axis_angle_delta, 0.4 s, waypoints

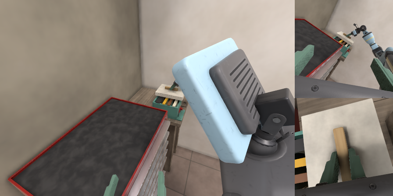R 469 -686 987, 55 -5 -84, -9 -100 0, 20. L 402 171 1183, 22 -97 -7, -93 -23 28, 110. Base. Camera 316 319 1523, 29 -79 -53, -94 -34 -2

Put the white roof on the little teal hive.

right position: 0.4 4.4 0.0; rotation: -0.01 0.01 1.00 0.5; gripper: 0.0
left position: 0.0 0.0 0.0
base: 0.0 0.0 0.0
